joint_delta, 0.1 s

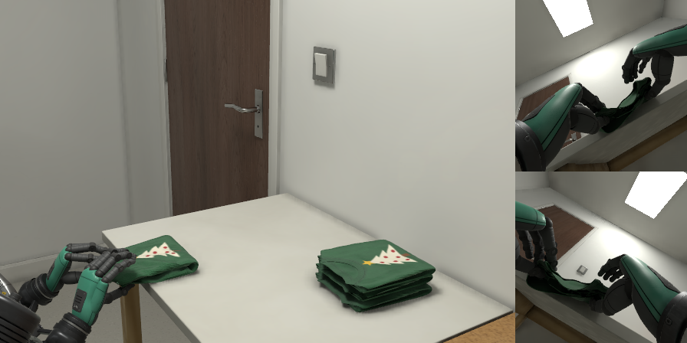R joints 69 33 -114 88 -86 -89 136, 552 -48 29, 95 32 1, -4 10 99, 49, tips 15 15 124, 21 78 125, 4 78 125, -12 81 122, -28 80 110. L joints 44 36 -83 85 -108 -75 140, 540 61 3, 95 -31 0, 3 10 -99, 3, tips 16 -37 125, 22 -54 127, 3 -55 127, -12 -47 122, -28 -49 109. Torso joints 183. Base. Camera 250 -1135 593, 47 83 -30, 87 -49 1

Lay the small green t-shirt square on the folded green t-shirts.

R496496500492499498503492t500504500i500495500m500495500r500495500l500497500 L500500500500500500500497t504463481i496524489m502515492r500500500l500500500 B500500500
